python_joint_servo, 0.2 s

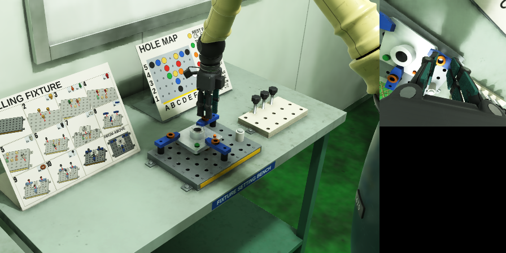R joints 140 21 -37 111 21 -27 -38, 534 -644 103, 0 -1 -100, -38 -93 1, 30. Torso joints 700. Camera 488 776 913, 6 -85 -53, -100 -9 3
arm.servo_j([2.448, 0.370, -0.652, 1.935, 0.366, -0.472, -0.662])
arm.gripper.move(0.030)
torso.move(0.700)

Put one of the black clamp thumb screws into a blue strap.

arm.servo_j([2.513, 0.410, -0.695, 1.943, 0.276, -0.485, -0.779])
